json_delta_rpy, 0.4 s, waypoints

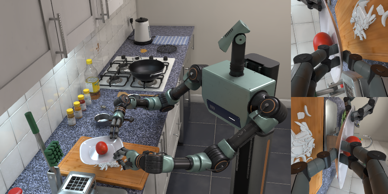R 613 -244 140, 63 73 -28, 12 27 96, 0, tips 0 -10 143, 12 7 146, -12 3 146. L 669 -96 137, 25 -91 -33, 2 35 -94, 0, tips 0 11 145, 12 -6 146, -12 -3 145. Camera 1169 1032 1115, -44 -75 -48, -84 53 -6

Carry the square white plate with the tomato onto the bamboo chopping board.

{"right": {"position": {"x": 42.6, "y": -44.3, "z": -4.5}, "rotation": {"roll": -5.6, "pitch": 7.0, "yaw": 1.2}, "thumb": {"thumb_x": 0.0, "thumb_y": 23.0, "thumb_z": -13.0}, "index": {"index_x": 0.0, "index_y": -26.5, "index_z": -16.5}, "middle": {"middle_x": 0.0, "middle_y": -14.5, "middle_z": -7.6}}, "left": {"position": {"x": 39.3, "y": -43.0, "z": -0.2}, "rotation": {"roll": 2.1, "pitch": 0.2, "yaw": 2.3}, "thumb": {"thumb_x": 0.0, "thumb_y": -27.7, "thumb_z": -16.7}, "index": {"index_x": 0.0, "index_y": 24.8, "index_z": -14.8}, "middle": {"middle_x": 0.0, "middle_y": 17.0, "middle_z": -10.0}}}
